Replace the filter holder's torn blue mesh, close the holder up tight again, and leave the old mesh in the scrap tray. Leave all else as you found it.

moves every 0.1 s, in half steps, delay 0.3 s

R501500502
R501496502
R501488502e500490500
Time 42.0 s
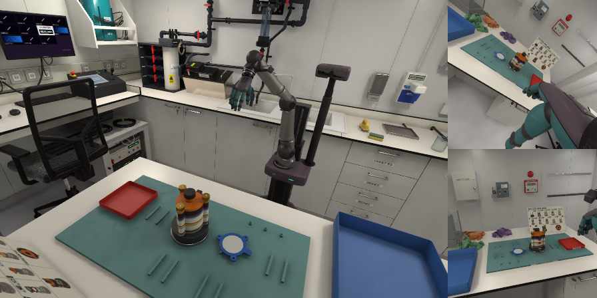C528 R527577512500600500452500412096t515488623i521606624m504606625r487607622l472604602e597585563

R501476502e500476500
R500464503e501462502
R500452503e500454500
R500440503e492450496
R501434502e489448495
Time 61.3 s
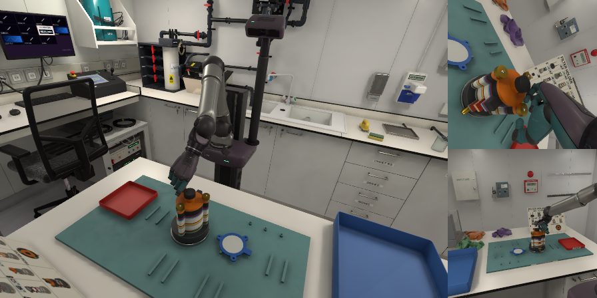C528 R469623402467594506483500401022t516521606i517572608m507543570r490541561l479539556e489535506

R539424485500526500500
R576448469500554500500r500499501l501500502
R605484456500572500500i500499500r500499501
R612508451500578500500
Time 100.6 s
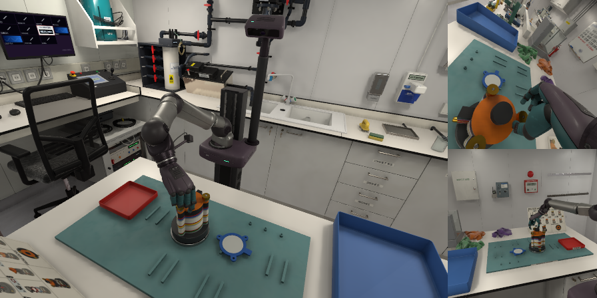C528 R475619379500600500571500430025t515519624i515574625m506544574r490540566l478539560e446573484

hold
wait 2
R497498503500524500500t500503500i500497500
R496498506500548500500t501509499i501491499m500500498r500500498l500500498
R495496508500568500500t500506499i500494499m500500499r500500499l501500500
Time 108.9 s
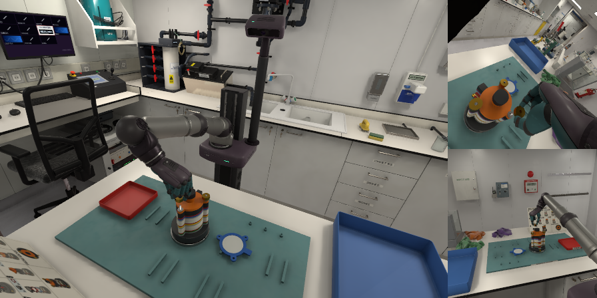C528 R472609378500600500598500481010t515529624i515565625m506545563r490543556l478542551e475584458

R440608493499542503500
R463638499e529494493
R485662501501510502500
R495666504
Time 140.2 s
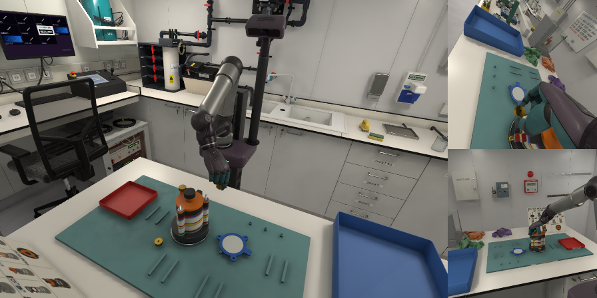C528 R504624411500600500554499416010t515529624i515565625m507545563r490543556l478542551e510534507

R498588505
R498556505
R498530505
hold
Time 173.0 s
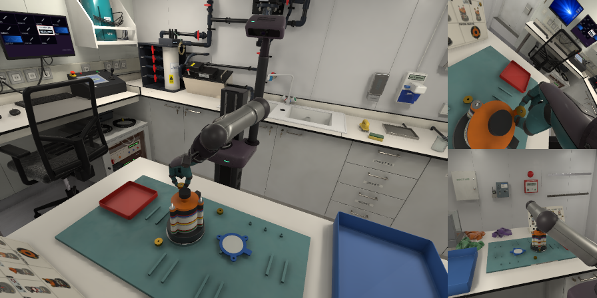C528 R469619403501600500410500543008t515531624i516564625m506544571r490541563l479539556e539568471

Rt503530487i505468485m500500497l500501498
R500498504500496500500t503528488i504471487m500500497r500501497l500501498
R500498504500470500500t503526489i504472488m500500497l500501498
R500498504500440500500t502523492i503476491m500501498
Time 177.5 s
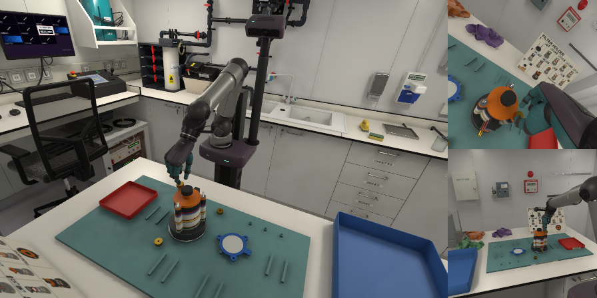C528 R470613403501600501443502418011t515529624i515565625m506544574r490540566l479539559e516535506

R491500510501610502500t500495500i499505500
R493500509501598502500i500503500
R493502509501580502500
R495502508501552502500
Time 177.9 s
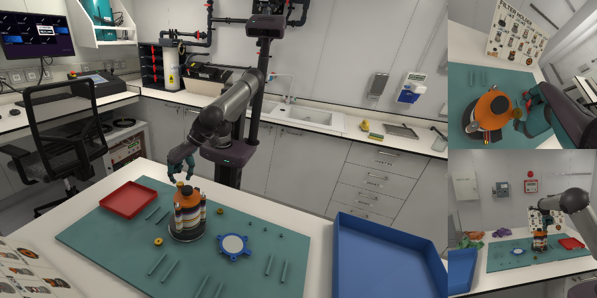C528 R469613404501600500407501464020t515523624i515571625m506544574r490540566l479539559e533544496

hold
hold
hold
hold
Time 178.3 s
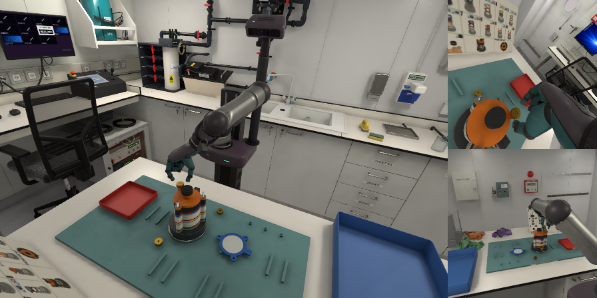C528 R468613405500600500400500506023t514521624i515573625m506544574r490540566l479539559e540555484

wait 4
R499508503t501503500i500499500
R499520503499500498500t501507499i500494499m500500498r500500499l500500499
R501528502t501502500i500499500m500500499r499500500l500500501
R499528503t500505500i500496500m500500499r500500499l500500499
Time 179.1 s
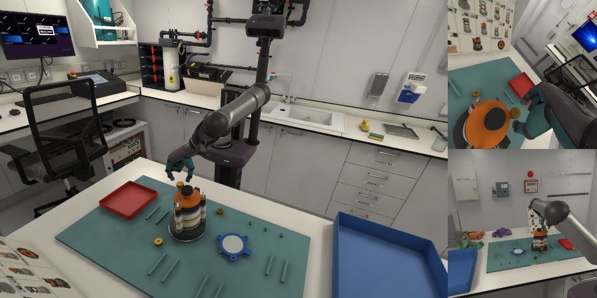C528 R468613405500600500400500508023t514521624i515573625m506544574r490540566l479539559e540556483

R498520501t500499501i500501501m500500501r500500501l500500501
R499510503t500505499i500495499m500500499r500500499l501500499
R499502503t500497500i500501500m500500501r500500501l501500501
Rt500504500i500495500
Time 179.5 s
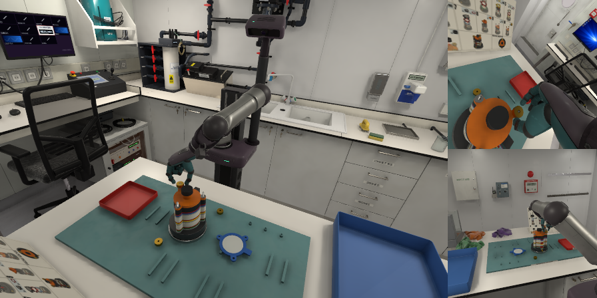C528 R468617405500600500400500508017t515525624i515571625m506544573r490540565l478539559e540557483

Rt500502501i500493501
Ri500494500
Rt500504500i500501500
Rt500503499i500496499
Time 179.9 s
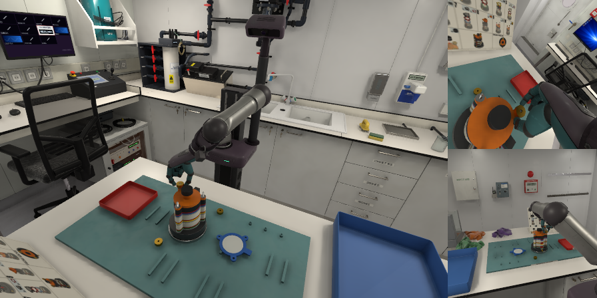C528 R468619405500600500400501508015t515526624i516569625m506543574r490540566l479539560e540557482

Rt500508498i501491498m500500498r500500498l500500498
Rt501511496i502485496m500500497r500500497l500500497
Rt501512497m500500497
R499498503500498500500i502486496m500500497r500500497l501500497
R499498503500484500500t501512497m500500497r500500497
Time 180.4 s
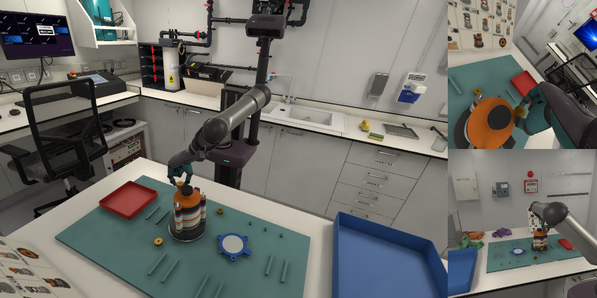C528 R468619405500600500400500508010t515529624i515565626m506544573r490540565l479539559e540557482

R501498502500468500500m500500497l501501498
R501498504500458500500m500500497r500500497l500500498
R501498502500452500500
R501498502500452500500m500500497r500500497l500500498
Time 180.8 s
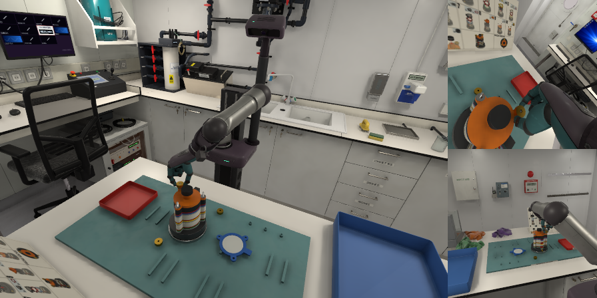C528 R468619405500600500400500504010t515530624i516565625m506544569r490540561l479539555e540557483

R499498503500450500500
R500498504498452501500m500500497r500501498l500501498
R500498504497452499500
R499496503498452501500
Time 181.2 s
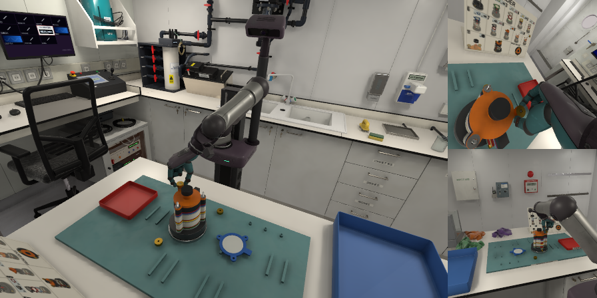C528 R468619405500600501403501478010t515530624i516565625m506544566r491540559l479539553e538551489

R499496503500454500500m500501499r499501499l500501499
R499496503500466500500
hold
Rr500502499l500501500
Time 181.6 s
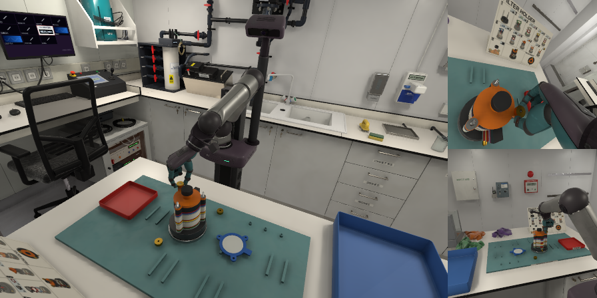C528 R468618405500600500412500452010t515530624i516565625m506544564r491541557l479540552e533544495

hold
hold
R499498503500484500500
R499498503500470500500t501511497i501488497
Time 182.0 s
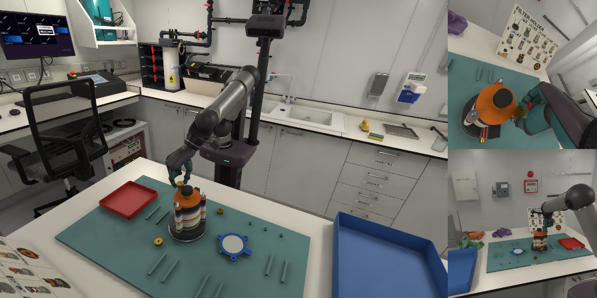C528 R468618405500600501419501442010t515530624i516565625m506545563r490542556l478542551e528541498

R500498504499458498500
R500494504499456498500i501489497
R500486504500466500500t502510497
R499478503
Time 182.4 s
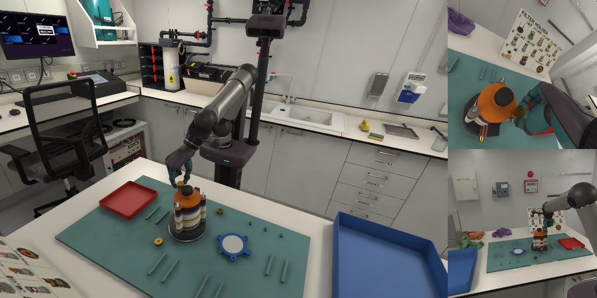C528 R468618405500600501425501434010t515530624i515565626m506545563r490543556l478542551e526540500

R499468503
R499464503t500510498
R499472503497500499500
hold
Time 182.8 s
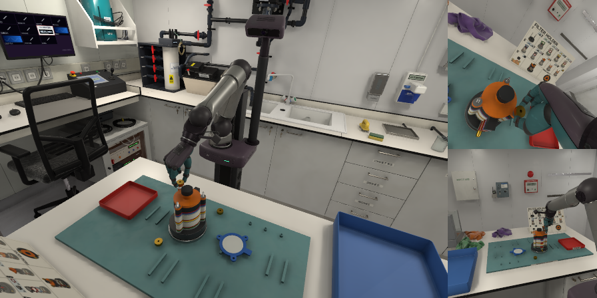C528 R468616405500600501437501422010t516529624i515565626m507545563r490543556l478542551e519536504

R499492503i502490497
R499496503500500500500
hold
hold
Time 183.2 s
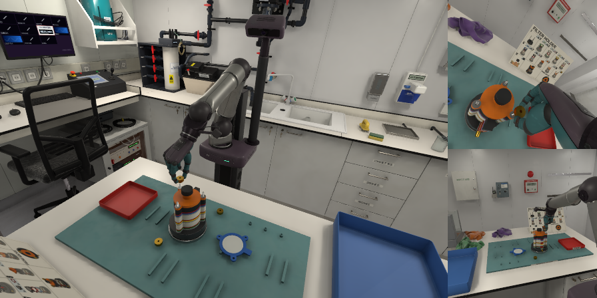C528 R468613405500600500438501422011t515529624i515564625m507545563r490543556l478542551e518535506

hold
R500482504
R502470510500502500500
R510476543500516500500
R520498580500532500500e525488566
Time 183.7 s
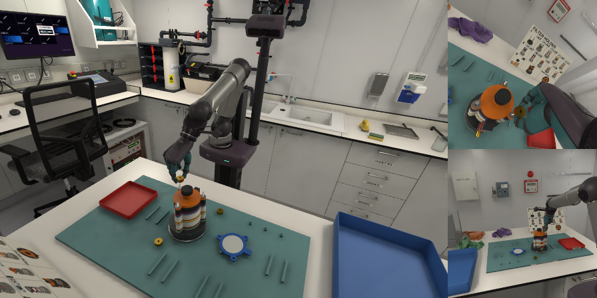C528 R468612405500600501438501422011t515529625i516564625m507545563r490543556l478542551e518535506

R528536607498544501500e534490573
R527572612498544501500e542498559
R518612583500532500500e548510510
R509642546500518500500e557526457
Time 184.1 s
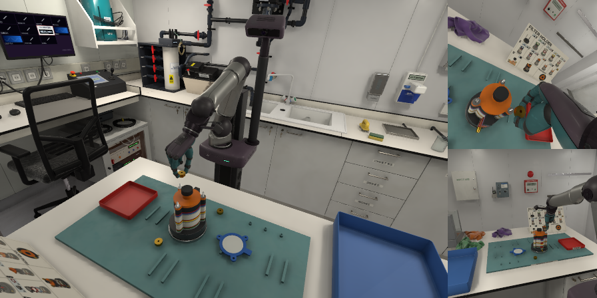C528 R470609410500600501432501426011t515529625i516564625m507545563r490543556l478542551e519534511

R503660518e554538418
R498662507
R498644505
R496618506
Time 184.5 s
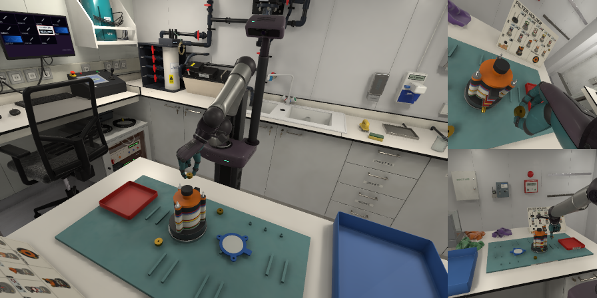C528 R474625424500600500419500441011t515529625i516564625m507545563r490543556l478542551e527535516

R498584505
R498556505
R500530504
hold
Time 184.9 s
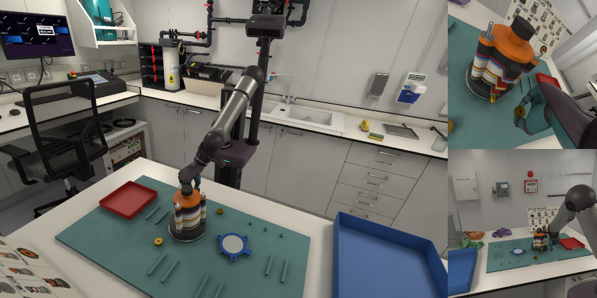C528 R474649424500600500418500442011t515529625i516564625m507545563r490543556l478542551e533542500

hold
hold
hold
Rt501505499i500495499
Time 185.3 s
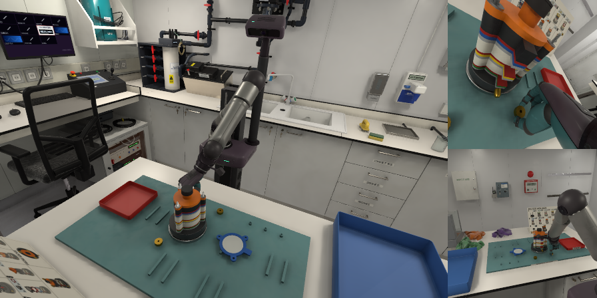C528 R474657425500600500418500442011t515529625i516564625m507545563r490543556l478542551e534545495

Rt500499500i500499500
Rt500498500i500502500
Rt500496500i501504500
Rt500492500i500509500m500500502r500499502l500499501
Ri500507500m500500506r500497503l501498505
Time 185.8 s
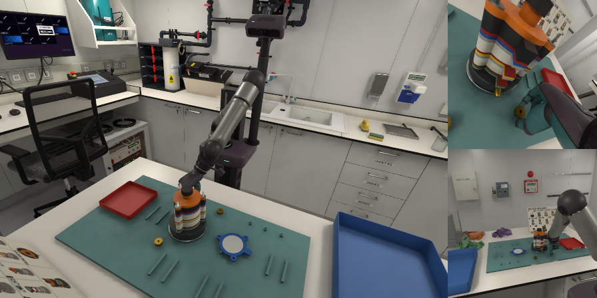C528 R474657425500600500418500442012t515528625i515565626m507545563r490543556l478542551e534545495

Rt500496500i499504500r500499505l500499503
Rm500500506r500499503l501499506
Rm500499505r500501505l500499504
Rm500499505r500499505
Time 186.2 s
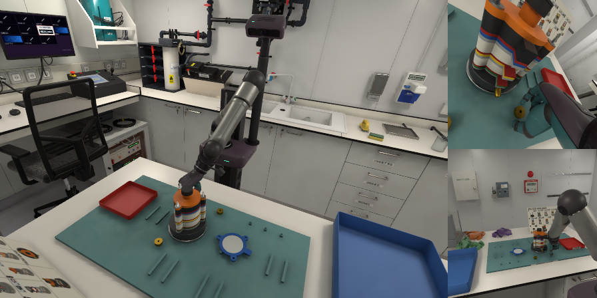C528 R474657425500600500418500442023t515520625i516573626m507544567r490541558l478540554e534545495

Rm500500502
Rm500500502r500500502l501500501
Rr500500501
hold
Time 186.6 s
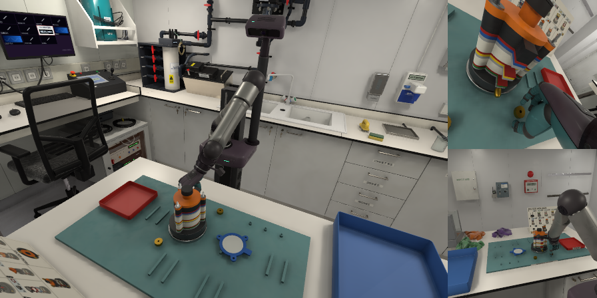C528 R474657425500600500418500442023t515520625i515573626m507543573r490541564l478539558e534545495

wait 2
R499494503
R499482503
R499460503
R499436503
R499428503
R499438503
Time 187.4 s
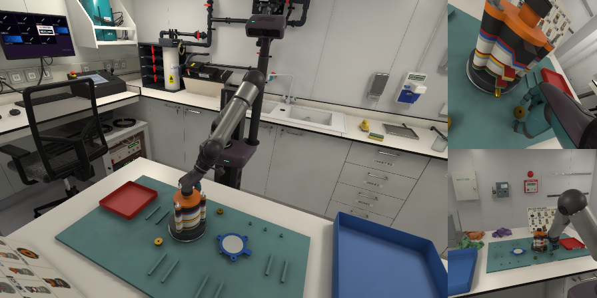C528 R474656425500600500418500442023t515520625i515573626m507543574r490540566l479539559e534545495

R499456503
hold
hold
hold
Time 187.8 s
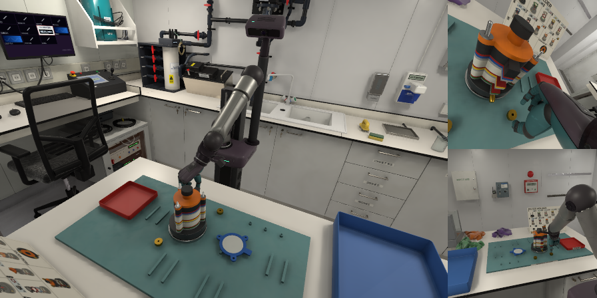C528 R473646425500600500419500442023t515520625i515573626m507543574r490540566l479539559e532541503

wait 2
Rt500497500i500505501m499500504r500500501
Rt500487502i501515502m499504521r500498512l501498506
Rt500476500i503524500m497525542r498508538l501500526
Rt500472498i502524498m497548544r496544554l497523546
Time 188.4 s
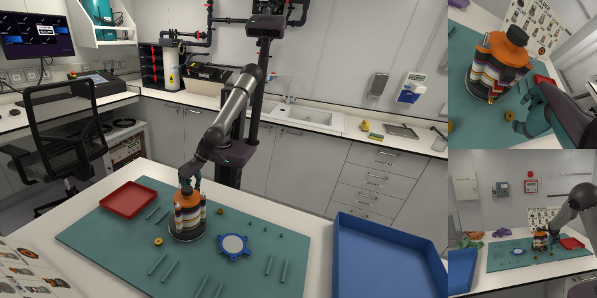C528 R474643425500600500418500442023t515520625i515573626m507543574r490540566l479539559e532540505

Rt500480497i505518497m499557529r497566541l492558539
Rm501536509r498551518l491560518
Rm501520500r501525500l496543496
Rr501511498l500515494
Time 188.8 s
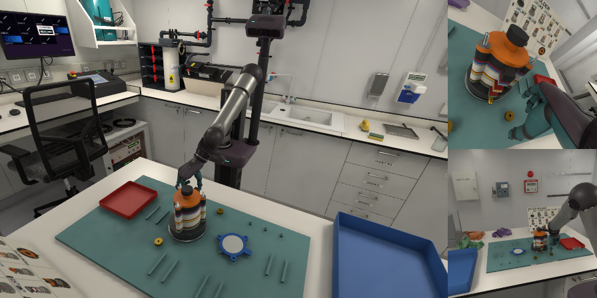C528 R474643425500600500418500442067t515498625i517597626m503565616r488548605l480539587e532540504

R499496503l501507497
R499484503
R499464503l500501500
R499428503l500501500
